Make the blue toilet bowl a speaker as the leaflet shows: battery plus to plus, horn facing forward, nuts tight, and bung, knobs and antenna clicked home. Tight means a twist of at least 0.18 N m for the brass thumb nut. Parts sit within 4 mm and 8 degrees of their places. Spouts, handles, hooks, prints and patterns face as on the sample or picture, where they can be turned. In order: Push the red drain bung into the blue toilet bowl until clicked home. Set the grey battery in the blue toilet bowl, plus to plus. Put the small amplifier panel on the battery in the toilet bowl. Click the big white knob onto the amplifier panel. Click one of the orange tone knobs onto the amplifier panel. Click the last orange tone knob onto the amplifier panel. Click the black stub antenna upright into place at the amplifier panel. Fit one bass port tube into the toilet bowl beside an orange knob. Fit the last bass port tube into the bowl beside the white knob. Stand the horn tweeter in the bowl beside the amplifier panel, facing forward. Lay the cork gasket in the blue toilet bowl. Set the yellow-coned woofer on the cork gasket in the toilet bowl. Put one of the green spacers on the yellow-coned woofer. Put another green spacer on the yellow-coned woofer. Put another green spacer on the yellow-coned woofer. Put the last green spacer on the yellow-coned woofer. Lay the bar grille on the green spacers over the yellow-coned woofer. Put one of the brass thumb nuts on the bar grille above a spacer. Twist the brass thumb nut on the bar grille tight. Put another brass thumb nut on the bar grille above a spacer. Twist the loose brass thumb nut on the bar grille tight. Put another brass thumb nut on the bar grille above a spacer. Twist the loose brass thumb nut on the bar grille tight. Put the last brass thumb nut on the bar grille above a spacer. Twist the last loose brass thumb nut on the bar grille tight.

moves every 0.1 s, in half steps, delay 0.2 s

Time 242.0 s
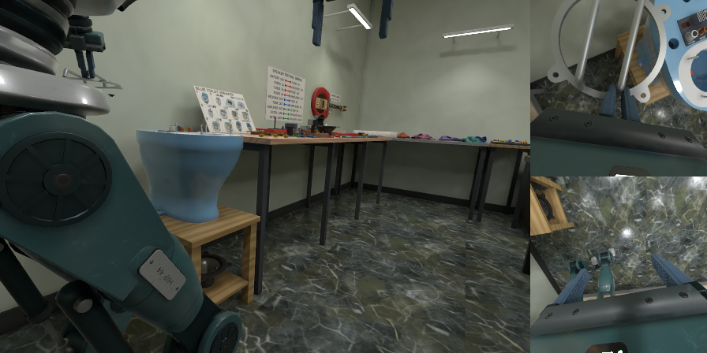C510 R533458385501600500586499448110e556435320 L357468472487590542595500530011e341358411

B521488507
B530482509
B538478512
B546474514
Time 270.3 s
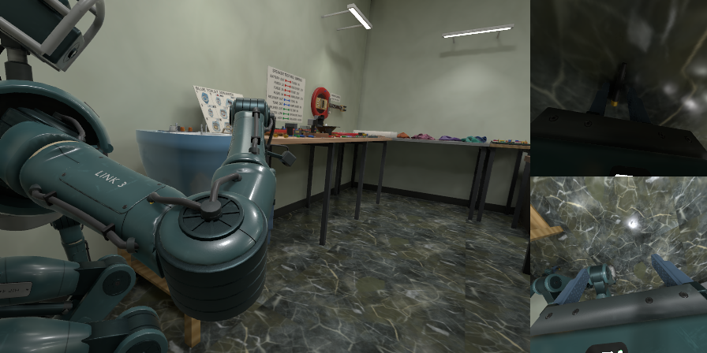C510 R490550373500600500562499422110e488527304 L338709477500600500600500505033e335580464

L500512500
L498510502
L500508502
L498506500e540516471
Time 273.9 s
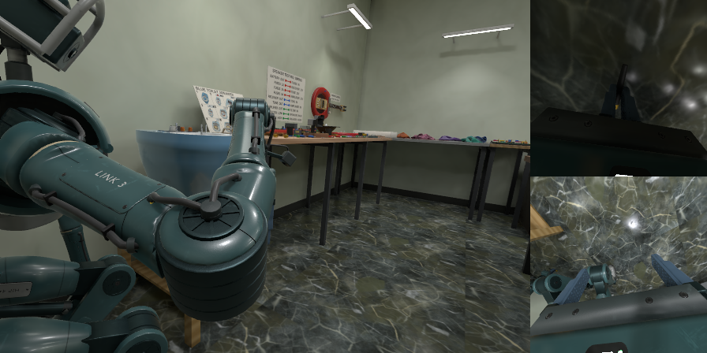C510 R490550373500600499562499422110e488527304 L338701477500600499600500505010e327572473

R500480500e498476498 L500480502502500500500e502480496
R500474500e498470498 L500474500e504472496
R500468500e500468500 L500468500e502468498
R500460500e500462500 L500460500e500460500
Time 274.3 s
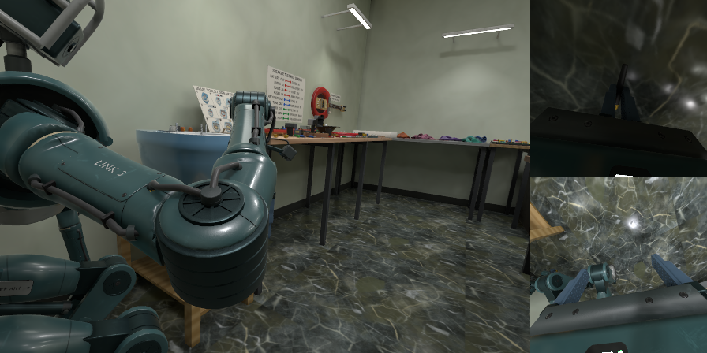C510 R490546373500600500562499422110e488522304 L338697477500600500600500505010e326568473

R500454500e500456500 L500454500e496454502
R500450500e502454502 L500448500e490450503
R500448500e502454504 L500446500e488448505
R500454500e502458502 L500454500e494454502
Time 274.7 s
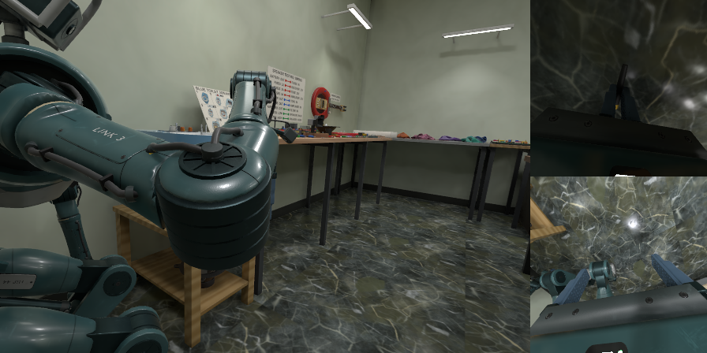C510 R490534373500600499562499422110e488513305 L338685477500600500600500505010e325558473

R500458500e500460500 L500460498e500460500
R500460500e500460500 L500462500e502462500
R500460500e500460500 L502458500e500460500
R500458500e500458500 L500458500e498458500
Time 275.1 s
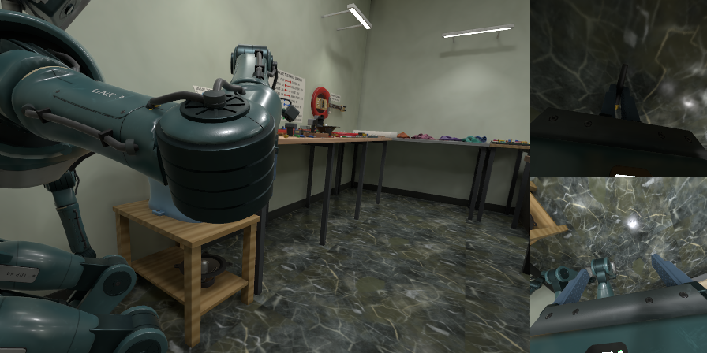C510 R490526373500600500562499422110e489504305 L338677477500600500600500505010e324549474

R500460500e500460500 L498460500e500460500
R500462500e500460498 L500462500e502462498
R500460500e500460500 L500458500e500460500
R500460500e500458500 L500460500e502460500
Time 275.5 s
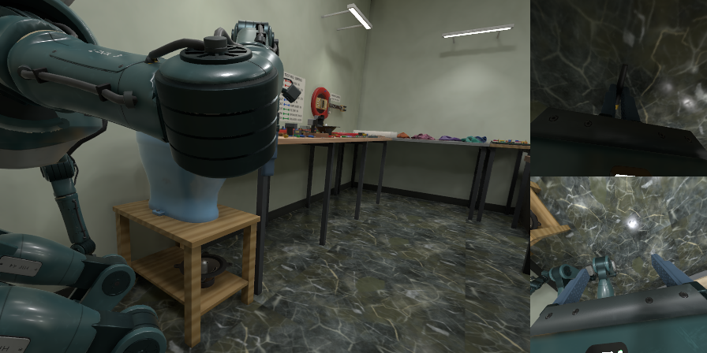C510 R490517373500600500562499422110e489496305 L338668477500600500600500505010e324540474

R500462500e500460500 L500460500e502460500
R500458500e500458500 L502458500e500458500
R500456500e500458500 L500458500e500458500
R500460500e500458500 L498460500e502460498
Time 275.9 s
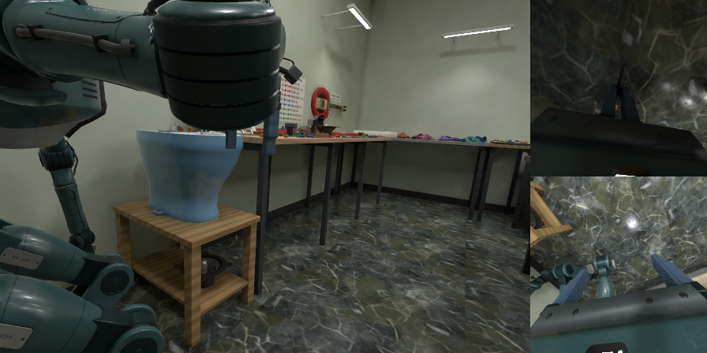C510 R490508373500600499562499422110e489487305 L338659477500600500600500505010e324531474

R500458500e500458500 L500458500e500458500
R500458500e500458500 L500458498e500458500
R500460500e500458500 L500460498e502460500
R500458500e500458500 L502458500e500458500
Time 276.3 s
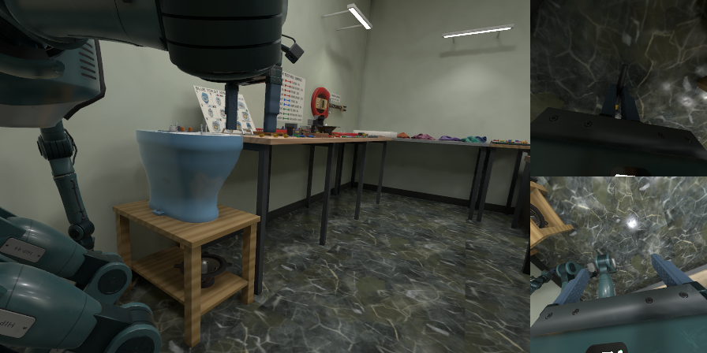C510 R490498373500600499562499422110e489477305 L338649477500600500600500505010e324522474

R500458500e500458500 L502458500e500458500
R500458500e500458500 L498458500e498458500
R500460500e500460500 L500460500e500460500
R500460500e500460500 L500458500e500458500
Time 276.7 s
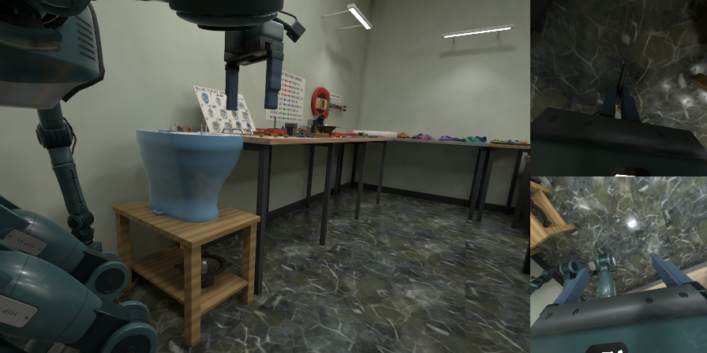C510 R490490373500600499562499422110e489468305 L338641477500600500600500505010e324513474

R500458500e500458500 L500458500e500458500
R500458500e500458500 L498458500e500458500
R500460500e500458500 L500460500e502460500
R500462500e500458498 L500462500e502460498
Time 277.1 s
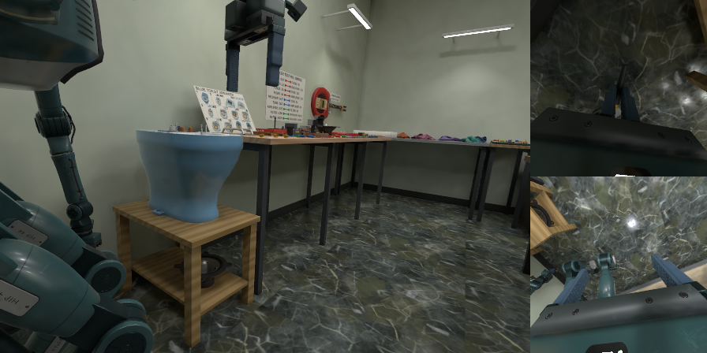C510 R490481373500600499562499422110e489459305 L338632477500600500600500505010e324504474

R500460500e500458500 L502460500e500460500
R500458500e500460500 L500458500e498460500
R500458500e500460500 L500458500e500458500
R500460500e500458500 L500460500e502460500
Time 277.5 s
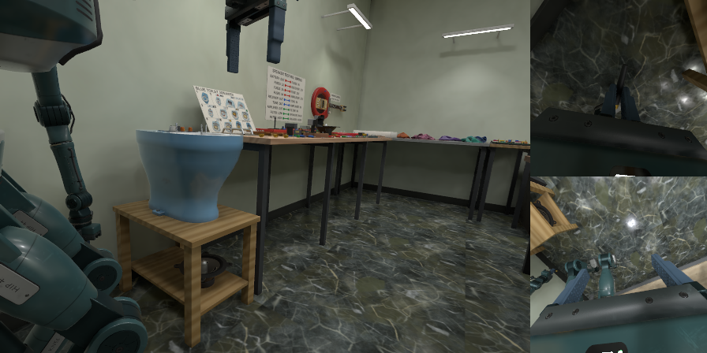C510 R490472373500600499562499422110e489450305 L338623477500600500600500505010e324495474

R500460500e500460500 L500460500e502460500
R500460500e500460500 L500460500e502460498
R500464500e498458498 L500464500e508464497
R500472500e496462496 L500472498e514470495
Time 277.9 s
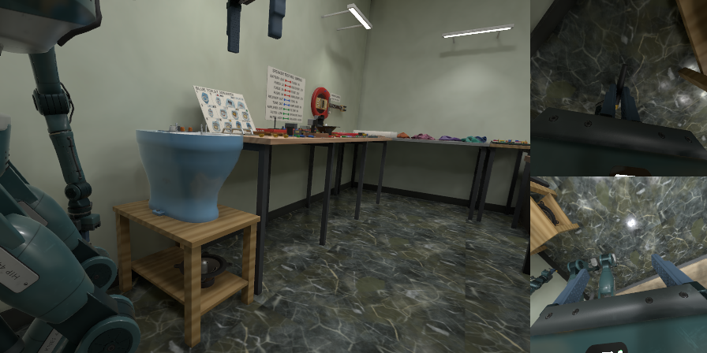C510 R490464373500600499562499422110e488442305 L338615477500600500600500505010e325486473

R500480500e498472496 L500478500e510478497
R500486500e500484500 L500484502e502484500
R500490500e500492500 Le498492502
hold
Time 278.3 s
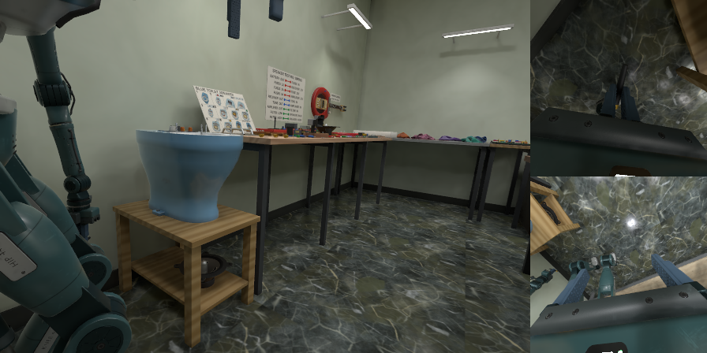C510 R490459373500600499562499422110e488435304 L338610477500600500600500505010e327481473

hold
hold
L500480504500504500500
L499458510500508500500
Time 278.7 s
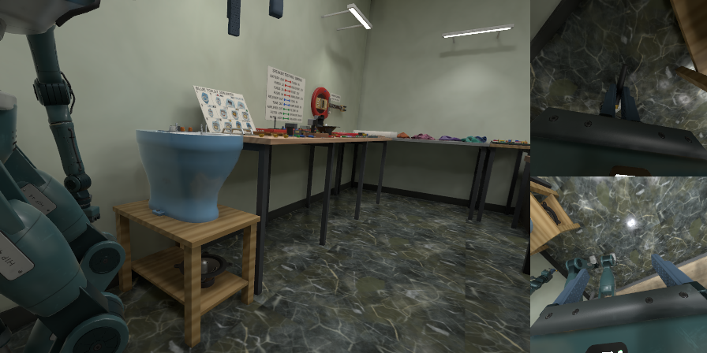C510 R490458373500600500562499422110e488435304 L338609477500600500600500505010e327481473

L501432518500512500500
R500500500 L504412524500516500500
L502396528500518500500
L502392526498518500500
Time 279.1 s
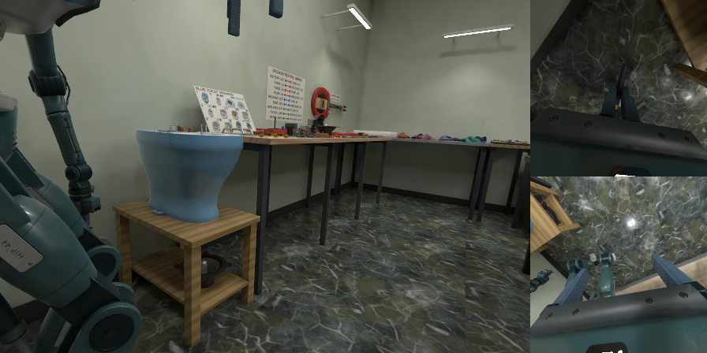C510 R490458373500600500562499422110e488435304 L339596480500600501600500496010e317470480

L502392526498520500500
L502392526498520500500
L502390526500520500500
L502390526500520500500
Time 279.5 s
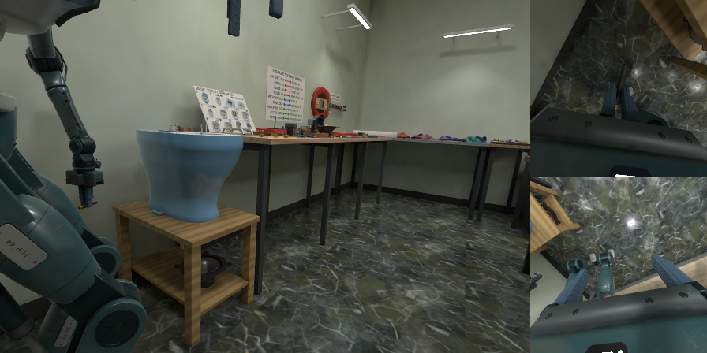C510 R490458373500600499562499422110e488435304 L339569487500600500598500480010e309449490

L502392526498520500500
L502392524498518500500
L505392522498518500500
L507390520500520500500
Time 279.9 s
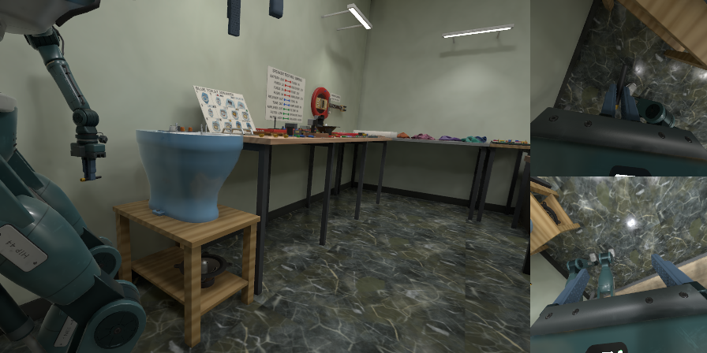C510 R490458373500600499562499422110e488435304 L340549492500600500595500468010e305428493

L505390520500520500500
L505390520498520500500e482406473
L505390518498520500500e482408465
L509390519500520500500e490412463
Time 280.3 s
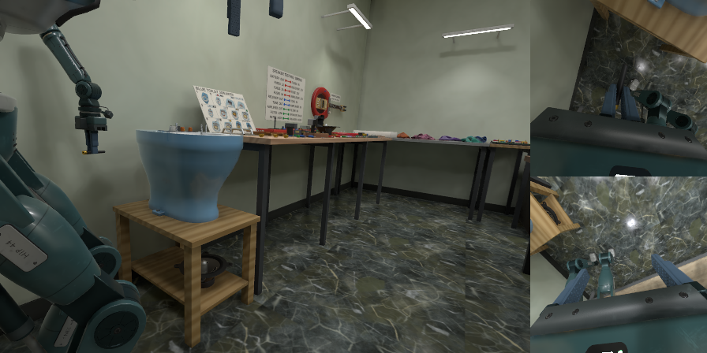C510 R490458373500600499562499422110e488435304 L341525496499600500589501454010e301407489

L519392521500520500500
L533398522498522500500
L552410525498522500500
L570422529498522498500
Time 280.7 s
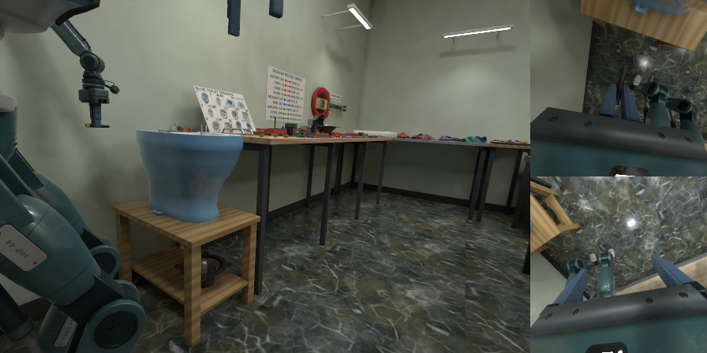C510 R490458373500600499562499422110e488435304 L345502500499600500581501441010e300391482

L586438530498522498500
L596452530500520498500
L600462529500518500500
L594468526500518500500
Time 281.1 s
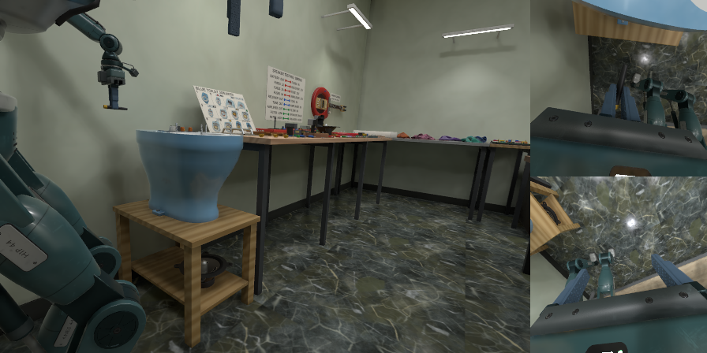C510 R490458373500600499562499422110e488435304 L363488506499600500570500428010e301397485

L573476521500514500500
L547484513500508500500
L524490506
L508496503
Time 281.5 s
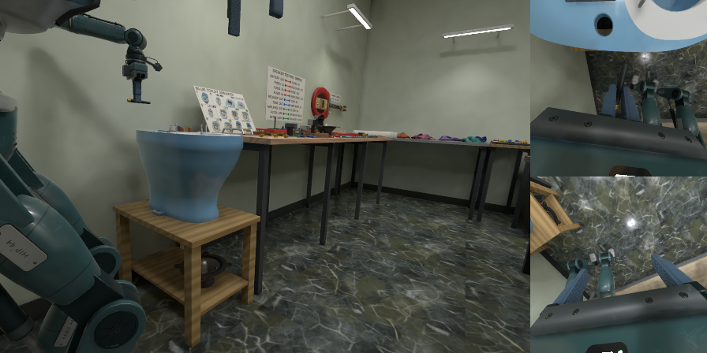C510 R490458373500600499562499422110e488435304 L379482510499600500562500422010e306419494

hold
hold
hold
L500500500500502498500
L500500500500506498500
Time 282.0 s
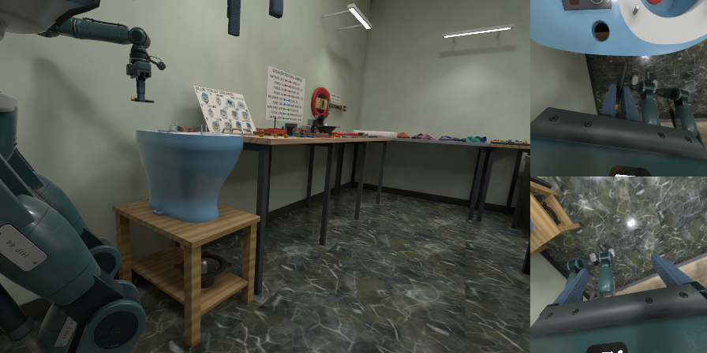C510 R490458373500600500562499422110e488435304 L380482510499600500562500422010e307422495

L500500500500510500500
L500500500500516500500
L500498500500522500500
L500498500500526500500
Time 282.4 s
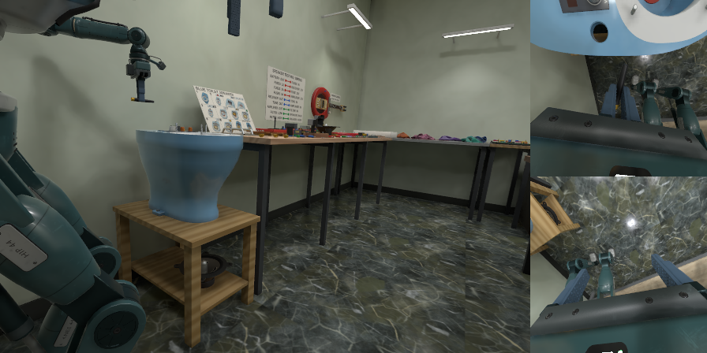C510 R490458373500600500562499422110e488435304 L380482510500600500558500418010e307421495

L502498500500528500500
L502498500500532500500
L500498500500534500500
L500498500500536500500
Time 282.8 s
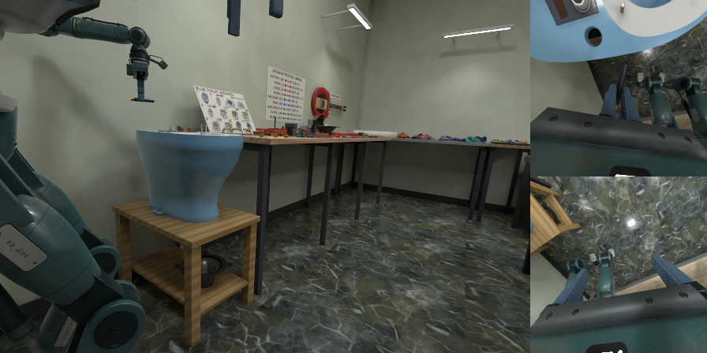C510 R490458373500600499562499422110e488435304 L380481510500600500537500407010e307421495

L500498500500538500500
L502498502502538500500
L502498502502536500500
L500498500500534500500
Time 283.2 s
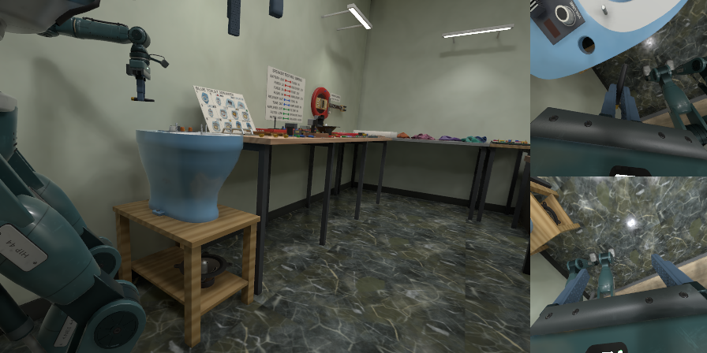C510 R490458373500600500562499422110e488435304 L380481510499600500513500401010e307422495

L500498500498530500500
L500498500500526500500
L500498500500522500500
L500500500500518500500
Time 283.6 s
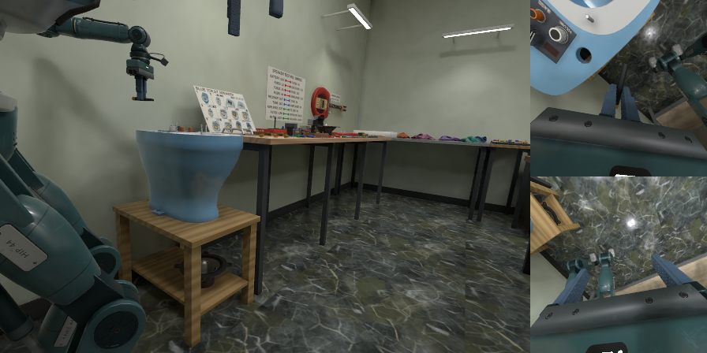C510 R490458373500600500562499422110e488435304 L380480511500600500489500401010e307422495

L500500500500514500500
hold
L500500500500502500500
hold
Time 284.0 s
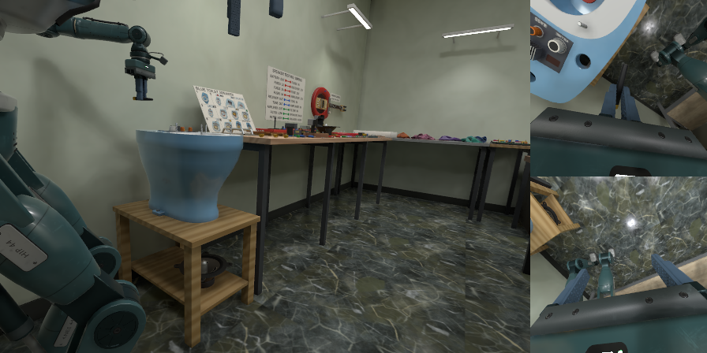C510 R490458373500600500562499422110e488435304 L380480511500600500476500403010e307422495

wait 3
L498500500
L496502500
hold
L500500500
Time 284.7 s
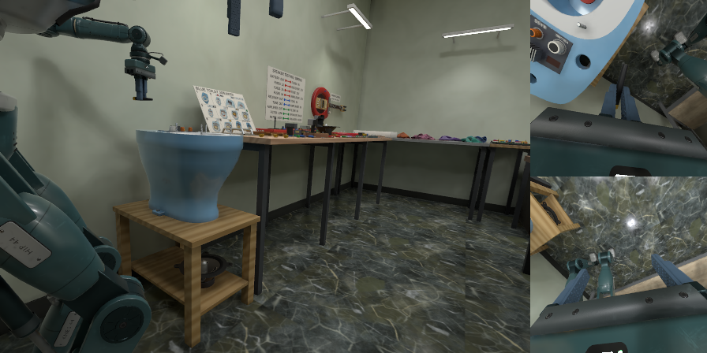C510 R490458373500600500562499422110e488435304 L379481511499600500476500403010e307421495

hold
hold
B501498502
B504493505
B507487508
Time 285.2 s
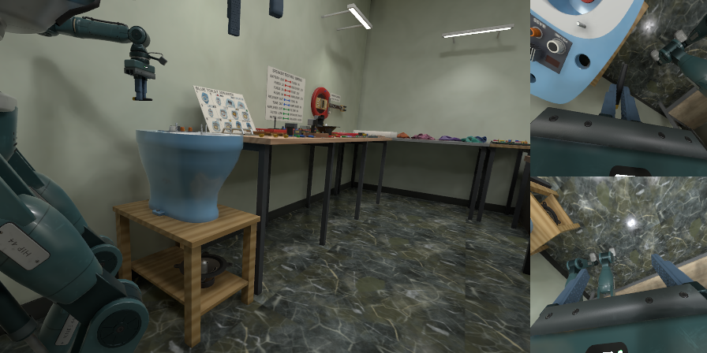C510 R490458373500600499562499422110e488435304 L380480511500600500476500403010e307421495

B510482512
B512477515
B514473518
B516470520
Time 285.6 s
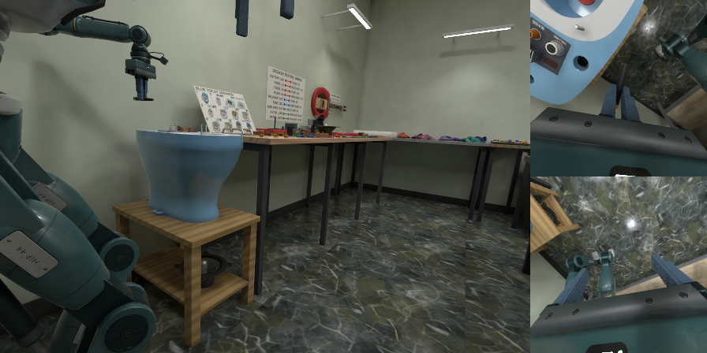C510 R496458373500600499564499423110e498435305 L382480508500600500479500402010e310421489

B518468522
B519466523
B519464524
B519464525
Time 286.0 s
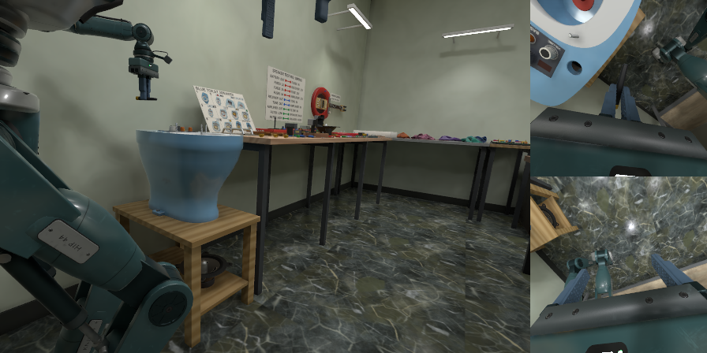C510 R510458375500600500569499428110e517435307 L388480502500600500485500401010e318421478

B519465525
B519466523
B518468521
B516471519
